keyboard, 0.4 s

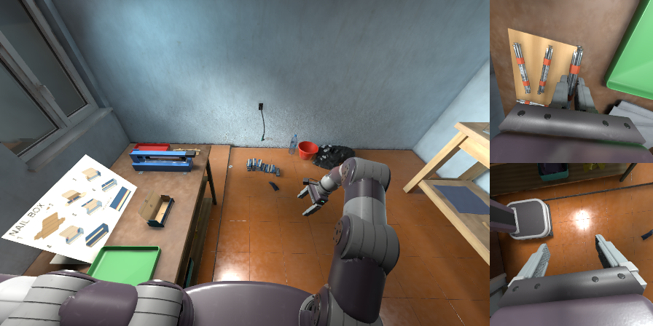R 284 728 475, -42 91 -1, -3 0 100, 88. L -707 774 60, -11 99 -1, 99 11 4, 18. Base. Camera 846, 0 69 72, 100 0 0

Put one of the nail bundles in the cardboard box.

L> d54 r33 w67 e1 x7
